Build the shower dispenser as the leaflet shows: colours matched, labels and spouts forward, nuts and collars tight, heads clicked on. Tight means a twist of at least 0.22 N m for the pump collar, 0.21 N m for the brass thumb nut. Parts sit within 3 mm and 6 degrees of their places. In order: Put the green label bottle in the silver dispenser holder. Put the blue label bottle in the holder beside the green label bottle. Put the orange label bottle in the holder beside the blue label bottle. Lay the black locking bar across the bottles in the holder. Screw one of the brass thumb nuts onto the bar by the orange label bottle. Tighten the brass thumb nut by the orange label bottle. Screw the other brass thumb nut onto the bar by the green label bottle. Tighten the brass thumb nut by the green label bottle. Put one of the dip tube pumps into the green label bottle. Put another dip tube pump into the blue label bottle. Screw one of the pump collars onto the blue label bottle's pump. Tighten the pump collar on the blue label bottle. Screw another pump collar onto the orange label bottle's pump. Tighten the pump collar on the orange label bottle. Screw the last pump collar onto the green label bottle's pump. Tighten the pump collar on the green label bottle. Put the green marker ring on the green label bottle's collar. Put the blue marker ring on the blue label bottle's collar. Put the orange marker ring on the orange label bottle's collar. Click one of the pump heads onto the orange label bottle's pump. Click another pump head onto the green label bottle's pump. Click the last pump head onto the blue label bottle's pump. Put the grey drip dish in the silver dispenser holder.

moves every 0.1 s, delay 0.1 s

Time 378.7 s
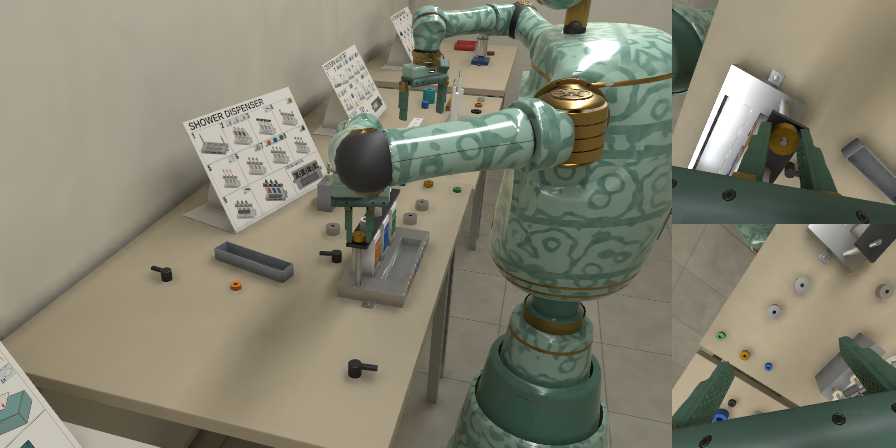C527 R554621633500600500417499444110e618566668 L511652526500600500401500511027e512583456

L501500500500552500500
L501500500500552500500
L501500500500552500500
L501500500500552500500
L501500500500552500500
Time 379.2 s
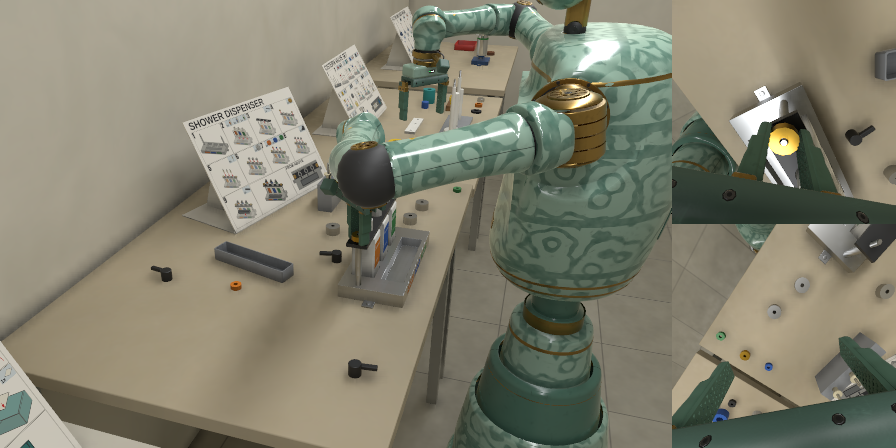C527 R554621633500600500417499444110e618566668 L511652526500600500454500589027e513588455

L501500500500553500500
L501500500500553500500
L501500500500552500500
L501500500500552500500
L501500500500552500500
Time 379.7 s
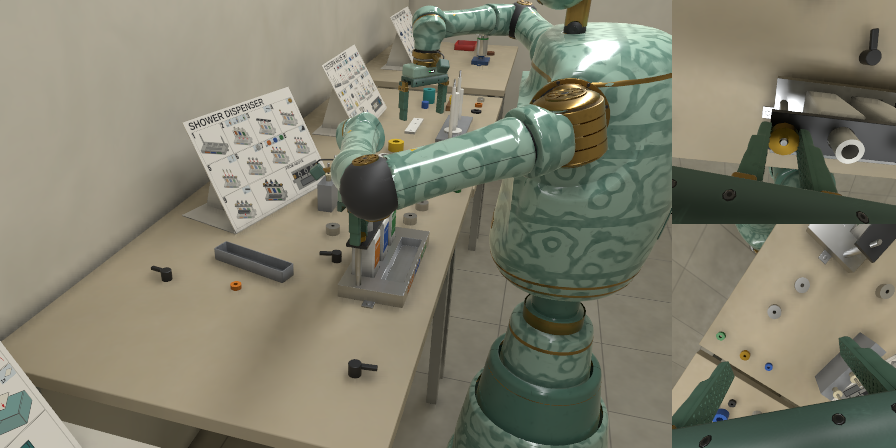C527 R554621633500600500417499444110e618566668 L511652526500600500548500588027e514592455

L501500500500552500500
L501500500500553500500
L501500500501549500500
L501500500501530500500
L501500500500511500500
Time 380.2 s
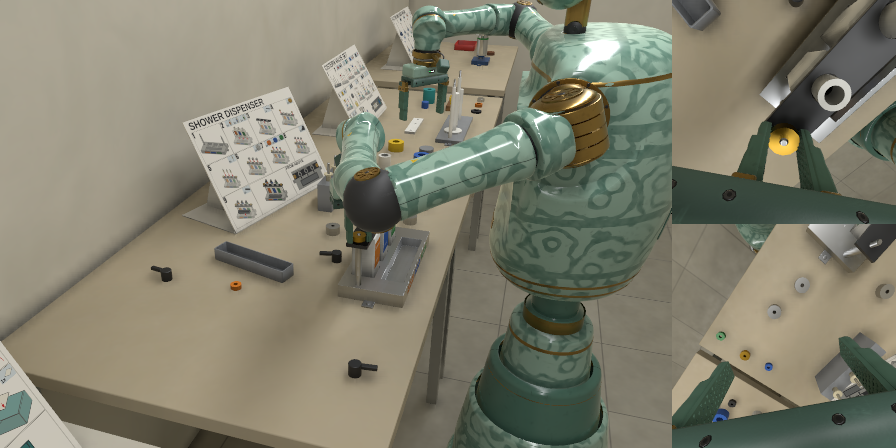C527 R554621633500600500417499444110e618566668 L511652526500600500599500511027e515597455

L501500500500502500500
hold
L501500500500499500515
L501500500500494500512
L501500500500486500500
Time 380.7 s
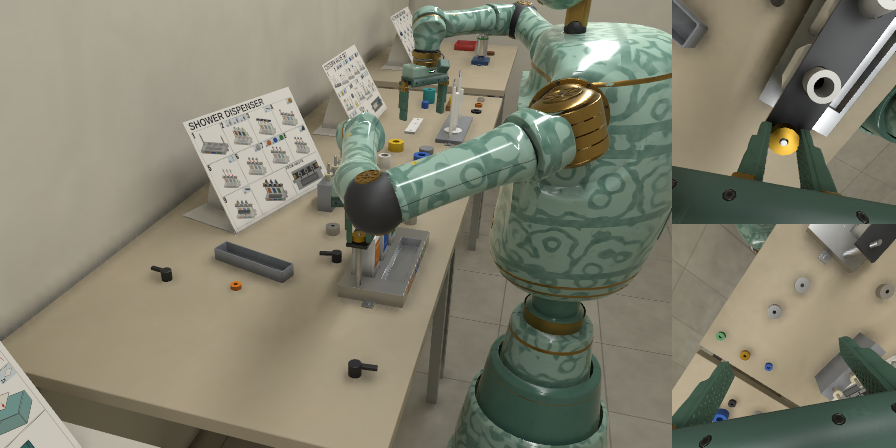C527 R554621633500600500417499444110e618566668 L511652526500600500600500502027e515598455

L501500500500469500500
L501500500500453500500
L501500500500446500500
L500499500500444500500
L500499499500444500500e499493500
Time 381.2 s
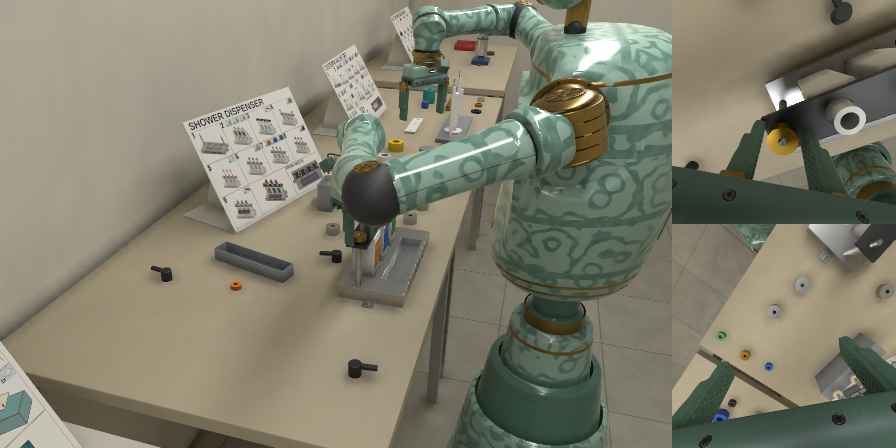C527 R554621633500600500417499444110e618566668 L512652526500600500573500569039e514594455

L500499499500445500500
L500499500500445500500
L500500500500445500500
L501500500500445500500
L501499500500444500500
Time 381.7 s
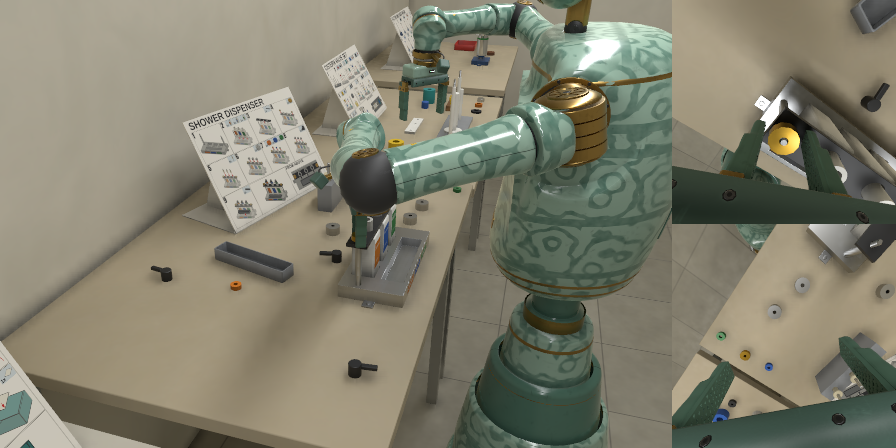C527 R554621633500600500417499444110e618566668 L511652526500600500478500598039e513590455

L500499500500444500500
L500500500500445499500
L500500500500445499500
L500499499500445500500
L500499499500445500500
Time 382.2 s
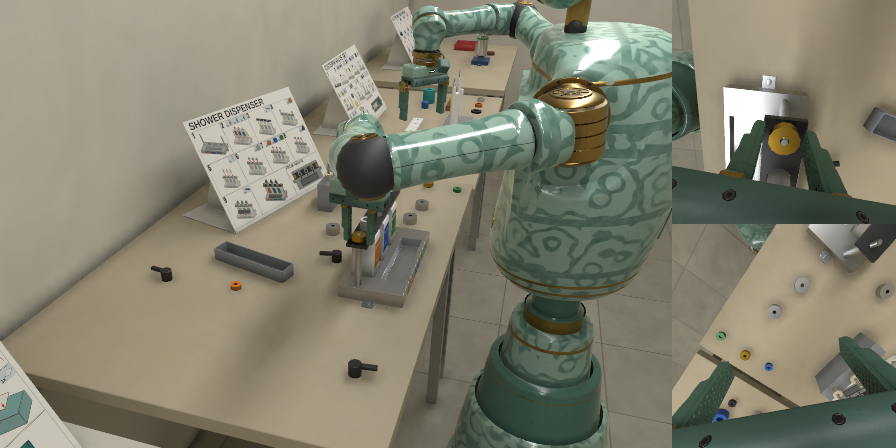C527 R554621633500600500417499444110e618566668 L511652526500600500405500531039e512584456

L501499500500444500500
L501500500500444499500
L500500500500445499500
L500499500500445500500
L501499500500445500500
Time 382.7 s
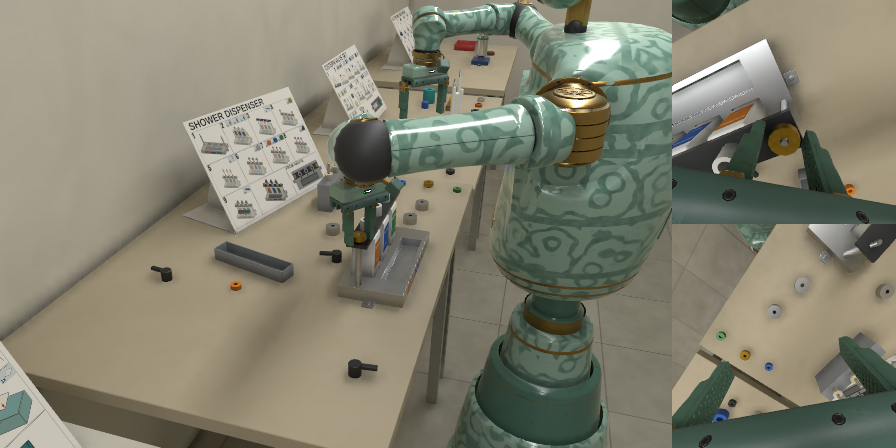C527 R554621633500600500417499444110e618566668 L511652526500600500425500433039e512579457

L501499500500445500500
L500500499500445500500
L500500499500444500500
L500499500500445499500
L501499500500445499500
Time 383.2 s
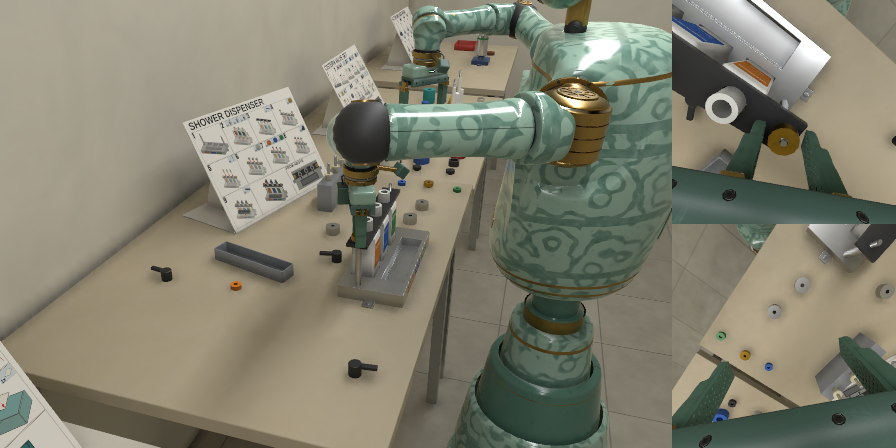C527 R554621633500600500417499444110e618566668 L511652526500600500520500402039e511573459

L501499500500448500461
L501500500500468500500
L500500500500493500500
L501500499500521500500
L501500499500542500500
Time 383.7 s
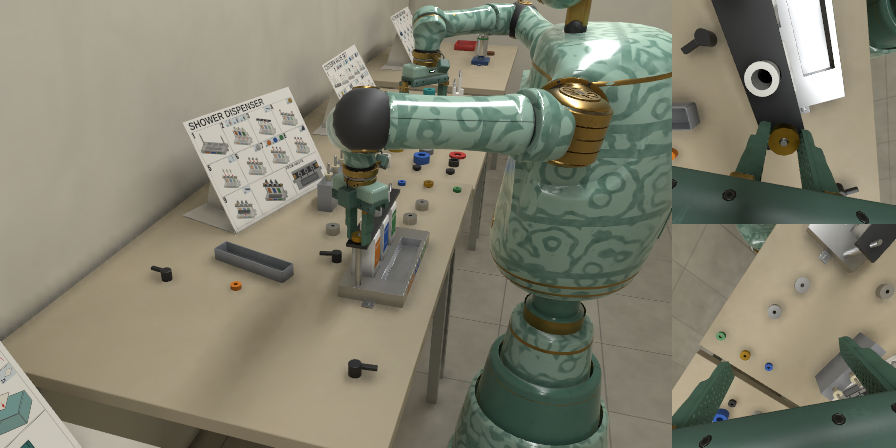C527 R554621633500600500417499444110e618566668 L511652526500600500567500426029e511569460

L501500499500552500500
L501500500500554500500
L500500500500554500500
L500500500500553500500
L500500500500553500500
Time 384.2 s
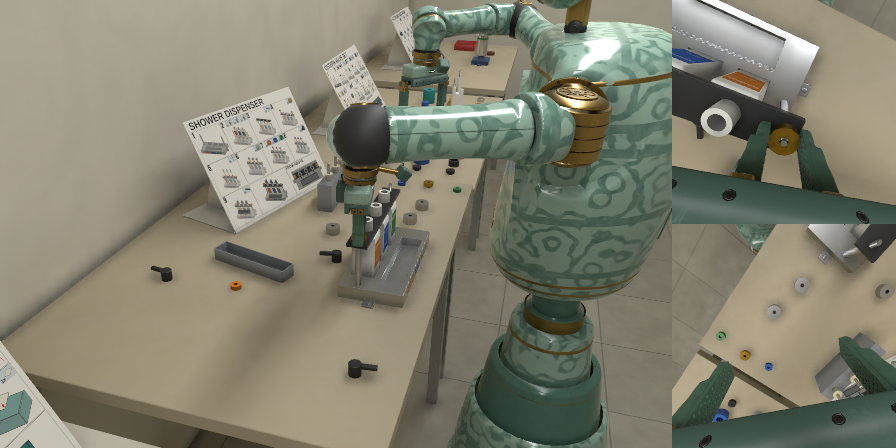C527 R554621633500600500417499444110e618566668 L511652526500600500477500403029e511574459

L501500500500554500500e501514495
L501500500500554500500
L501500500500554500500
L501500500500554500500
L501500500500554500500
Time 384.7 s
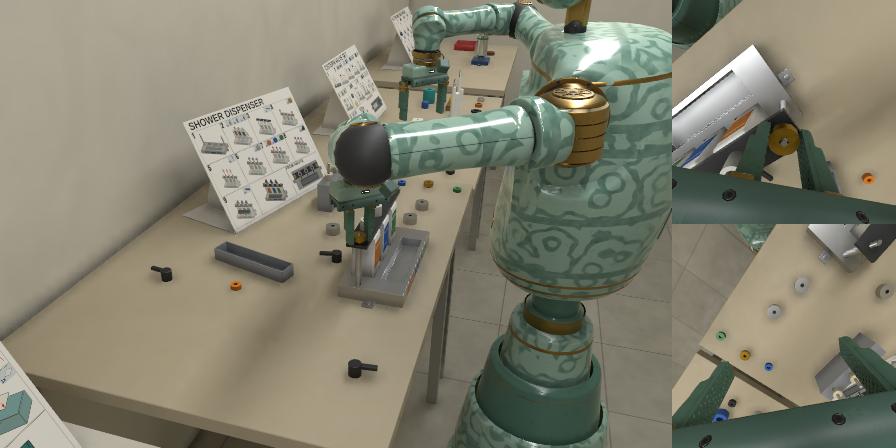C527 R554621633500600500417499444110e618566668 L511652526500600500406500467029e512580457

L501500500500554500500
L501500500500554500500
L501500500500554500500
L501500500500553500500
L501500500500553500500
